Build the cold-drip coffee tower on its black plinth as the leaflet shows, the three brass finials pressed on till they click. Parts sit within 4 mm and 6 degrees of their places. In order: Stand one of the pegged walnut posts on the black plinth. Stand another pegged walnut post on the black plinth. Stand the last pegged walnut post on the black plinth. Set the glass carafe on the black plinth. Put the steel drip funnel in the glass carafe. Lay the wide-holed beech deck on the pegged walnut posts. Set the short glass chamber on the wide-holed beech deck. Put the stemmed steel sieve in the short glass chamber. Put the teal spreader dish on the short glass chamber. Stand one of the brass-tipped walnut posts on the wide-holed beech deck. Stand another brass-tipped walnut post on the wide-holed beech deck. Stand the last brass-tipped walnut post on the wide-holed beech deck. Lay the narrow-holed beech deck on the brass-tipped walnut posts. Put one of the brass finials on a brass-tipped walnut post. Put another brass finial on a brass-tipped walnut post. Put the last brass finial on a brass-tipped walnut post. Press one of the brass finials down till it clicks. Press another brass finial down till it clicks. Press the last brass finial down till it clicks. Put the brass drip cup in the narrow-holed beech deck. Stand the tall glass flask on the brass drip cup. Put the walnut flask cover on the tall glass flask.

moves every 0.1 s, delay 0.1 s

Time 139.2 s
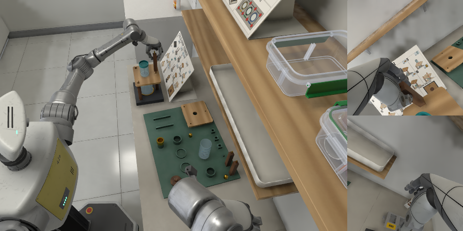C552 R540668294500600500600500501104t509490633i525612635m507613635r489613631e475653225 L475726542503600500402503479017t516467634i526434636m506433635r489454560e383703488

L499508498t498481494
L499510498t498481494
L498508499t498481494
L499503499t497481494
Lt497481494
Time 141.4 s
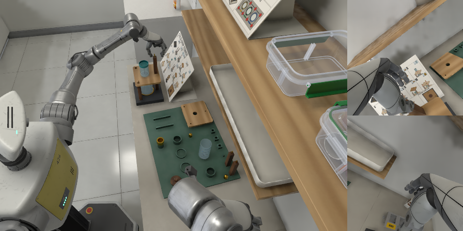C552 R540668294500600500600500501104t509490633i525612635m507613635r489613631e475653225 L480714532503600500402503479044t514480634i526418636m506419636r489456571e384700489

L530514456e510502500
L532517458
L533518459
L534519460500499499500
L534519461
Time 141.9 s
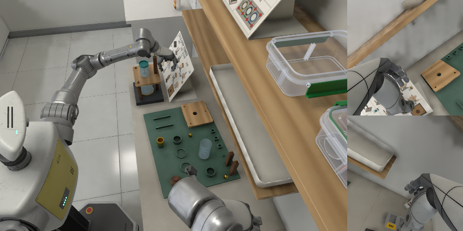C552 R540668294500600500600500501104t509490633i525612635m507613635r489613631e475653225 L499724508502600500402502479044t514479634i526418636m506419636r489456571e391702489

L534519461500499499500
L533519461
L533519460
L534519460500499499500
L534518460
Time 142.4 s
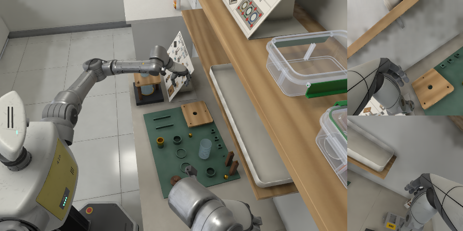C552 R540668295500600500600500501104t509490633i525612635m507613635r489613631e475653225 L515733490502600501403503477044t514479634i526418636m506419636r489456571e403705488

L533518459
L532518459
L532517459500499500500
L532516458
L532516458500499499500
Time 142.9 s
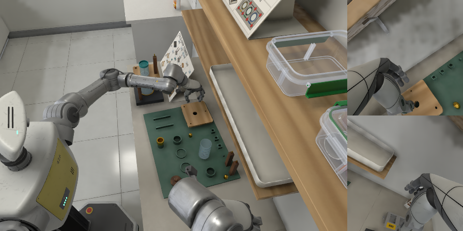C552 R540668295500600500600500501104t509490633i525612635m507613635r489613631e475653225 L533743470502600501403502476044t514479634i526418636m506419636r489456571e423716480

L532517458
L532517458
L531517458
L530517457500499499500
L530518457
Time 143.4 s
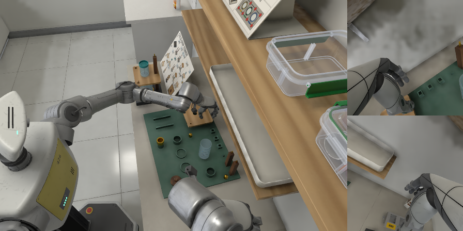C552 R540668294500600500600500501104t509490633i525612635m507613635r489613631e475653225 L551753449502600500403502475044t514479634i526418636m506419636r489456571e442725466

L529519457
L528520457
L526520457
L524519458
L520519461
